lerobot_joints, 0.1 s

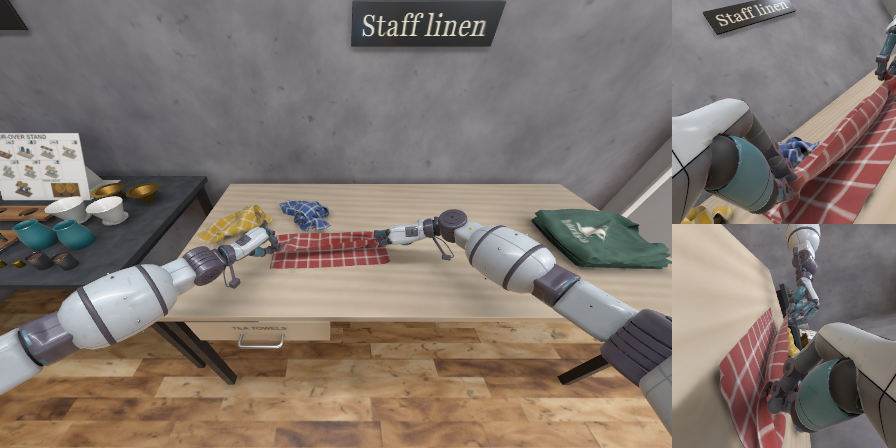R joints 70 46 -58 78 -51 48 57, 819 -177 854, 58 42 -70, -29 91 30, 0, tips 22 70 145, 34 56 150, 5 68 154. L joints 58 58 -57 100 41 -5 20, 772 223 861, 49 -35 -80, -65 45 -60, 0, tips 18 -52 153, 30 -62 155, 3 -62 154. Torso joints 482. Base. Head 0 40. Camera 200 0 1455, 76 0 -64, 0 -100 0
{"right_j1.pos": 70.2, "right_j2.pos": 45.6, "right_j3.pos": -58.2, "right_j4.pos": 77.5, "right_j5.pos": -51.5, "right_j6.pos": 47.5, "right_j7.pos": 57.1, "right_grip.pos": 0, "right_thumb_x.pos": 21.8, "right_thumb_y.pos": 70.3, "right_thumb_z.pos": 145.3, "right_index_x.pos": 33.7, "right_index_y.pos": 56.1, "right_index_z.pos": 150.3, "right_middle_x.pos": 4.6, "right_middle_y.pos": 67.8, "right_middle_z.pos": 153.9, "left_j1.pos": 57.9, "left_j2.pos": 58.0, "left_j3.pos": -57.4, "left_j4.pos": 99.9, "left_j5.pos": 41.4, "left_j6.pos": -4.8, "left_j7.pos": 20.4, "left_grip.pos": 0, "left_thumb_x.pos": 17.8, "left_thumb_y.pos": -52.0, "left_thumb_z.pos": 153.0, "left_index_x.pos": 29.9, "left_index_y.pos": -62.3, "left_index_z.pos": 154.8, "left_middle_x.pos": 3.0, "left_middle_y.pos": -61.6, "left_middle_z.pos": 154.4, "t1.pos": 481.9, "forward.pos": 0.0, "left.pos": 0.0, "turn_left.pos": 0.0, "pan.pos": 0.0, "tilt.pos": 40.1}

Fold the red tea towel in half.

{"right_j1.pos": 68.5, "right_j2.pos": 46.9, "right_j3.pos": -57.9, "right_j4.pos": 79.7, "right_j5.pos": -51.2, "right_j6.pos": 46.4, "right_j7.pos": 56.7, "right_grip.pos": 0, "right_thumb_x.pos": 26.4, "right_thumb_y.pos": 85.7, "right_thumb_z.pos": 135.3, "right_index_x.pos": 28.6, "right_index_y.pos": 45.5, "right_index_z.pos": 144.4, "right_middle_x.pos": 6.6, "right_middle_y.pos": 56.1, "right_middle_z.pos": 147.6, "left_j1.pos": 54.5, "left_j2.pos": 58.1, "left_j3.pos": -54.8, "left_j4.pos": 101.3, "left_j5.pos": 40.0, "left_j6.pos": -5.7, "left_j7.pos": 20.3, "left_grip.pos": 0, "left_thumb_x.pos": 26.3, "left_thumb_y.pos": -91.2, "left_thumb_z.pos": 133.3, "left_index_x.pos": 28.2, "left_index_y.pos": -34.8, "left_index_z.pos": 140.6, "left_middle_x.pos": 6.8, "left_middle_y.pos": -49.4, "left_middle_z.pos": 147.7, "t1.pos": 481.9, "forward.pos": -0.2, "left.pos": 0.0, "turn_left.pos": 0.0, "pan.pos": 0.0, "tilt.pos": 40.0}
